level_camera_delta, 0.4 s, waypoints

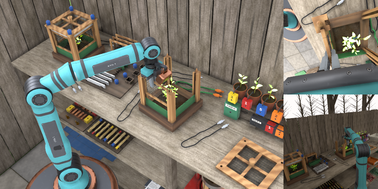R -45 1205 1347, 0 100 0, 71 0 71, 7. Base. Camera 2298, -6 69 73, 100 9 0

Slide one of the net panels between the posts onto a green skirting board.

R500537500500500500493 B500500500
